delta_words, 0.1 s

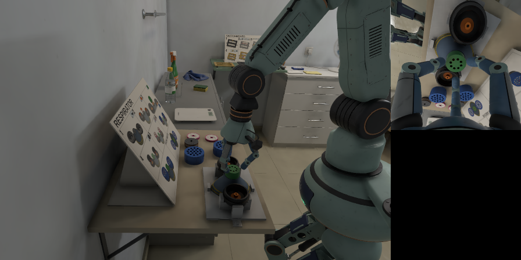R 125 399 565, -3 100 -2, -99 -3 15, 48, tips 0 -32 145, 28 16 145, -27 16 145. Base. Camera 499, 2 46 89, 100 -3 0

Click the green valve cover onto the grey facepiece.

R left 13 up 5 away 38 tipnear 4 cw 1 tipleft 3 open 28t500485501i512507501m488507501 B500500500
